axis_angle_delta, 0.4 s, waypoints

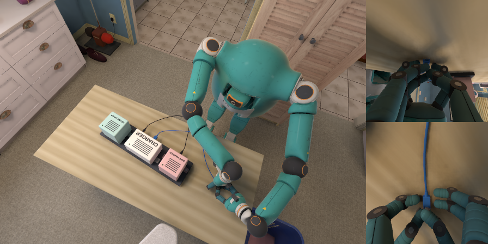R 528 104 830, 4 -2 -100, -85 52 -5, 24, tips 0 -21 129, 12 19 130, -12 20 130. L 542 121 861, -40 -65 -64, 85 -53 0, 0, tips 0 6 145, 12 -3 146, -12 -3 146. Base. Camera 779 -17 1752, -44 -18 -88, -50 86 7

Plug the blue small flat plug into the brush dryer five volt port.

right position: 0.1 -0.1 -0.4; gripper: 1.7; thumb: 0.0 0.4 0.0; index: 0.0 -0.4 0.0; middle: 0.0 -0.4 0.0
left position: 0.0 0.0 -0.3; rotation: 0.87 -0.29 0.39 0.1; thumb: 0.0 -0.2 -0.1; index: 0.0 0.1 0.0; middle: 0.0 0.1 0.0
